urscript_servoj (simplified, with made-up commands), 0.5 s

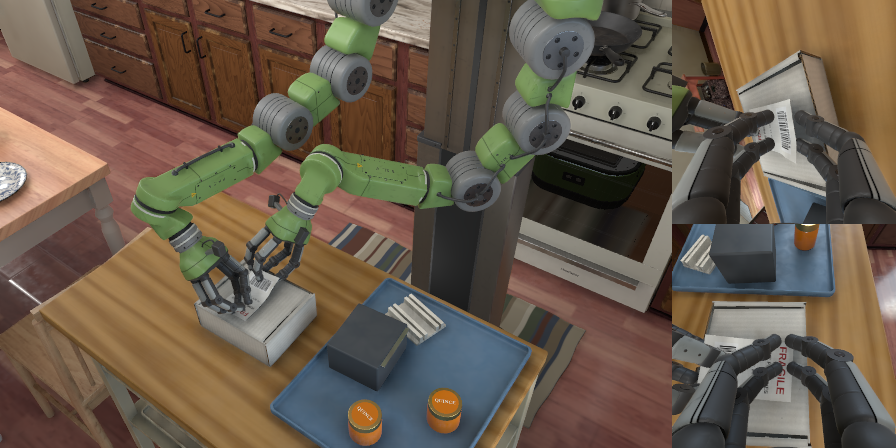R joints 10 24 38 29 81 -125 33, 601 -142 103, -6 61 -79, 100 8 -1, 3, tips 19 -10 147, 18 9 146, -18 10 147, -18 -10 147. L joints -46 -1 29 82 12 -89 50, 508 -157 105, 56 -25 -79, -74 27 -61, 22, tips 19 19 147, 18 -19 146, -18 -19 147, -18 19 147. Torso joints 825. Base. Camera 1089 517 1004, -58 -47 -67, -60 80 -4
right: servoj([0.1801, 0.4227, 0.6705, 0.4984, 1.4102, -2.1790, 0.5698])
right: rq_move(249)
right: set_thumb([0.019, -0.010, 0.147])
right: set_index([0.018, 0.009, 0.146])
right: set_middle([-0.018, 0.010, 0.147])
right: set_ring([-0.018, -0.010, 0.147])
left: servoj([-0.7990, -0.0201, 0.5096, 1.4383, 0.2163, -1.5579, 0.8787])
left: rq_move(211)
left: set_thumb([0.019, 0.019, 0.147])
left: set_index([0.018, -0.019, 0.146])
left: set_middle([-0.018, -0.019, 0.147])
left: set_ring([-0.018, 0.019, 0.147])
set_torso([0.825])
set_base([0.000, 0.000, 0.0000])

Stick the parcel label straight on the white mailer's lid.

right: servoj([0.1763, 0.4295, 0.6576, 0.4927, 1.4014, -2.1619, 0.5562])
right: set_middle([-0.018, 0.009, 0.147])
right: set_ring([-0.018, -0.009, 0.146])
left: servoj([-0.7971, -0.0156, 0.5078, 1.4331, 0.2171, -1.5560, 0.8765])
left: rq_move(210)
left: set_ring([-0.018, 0.020, 0.147])
